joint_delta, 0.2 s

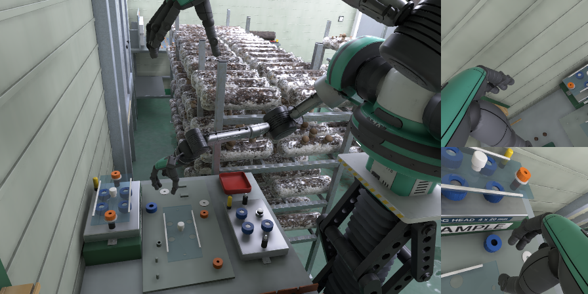R joints 31 27 -33 80 5 -77 66, 571 -276 116, 1 3 -100, 77 -64 -1, 44, tips 15 17 124, 24 76 125, 6 77 125, -10 40 66, -22 39 59. L joints 121 5 -85 61 -98 91 -124, 533 -50 605, 0 0 -100, -100 0 0, 96, tips 15 12 123, 21 -106 124, 4 -106 125, -13 -107 122, -28 -104 102. Torso joints 447. Base. Camera 603 526 720, -22 -85 -48, -97 22 6

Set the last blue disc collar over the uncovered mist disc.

R555445502392450475567501t500500500i500500500m500501500r500500499l500500500 L500501500500500500500500 B500500500
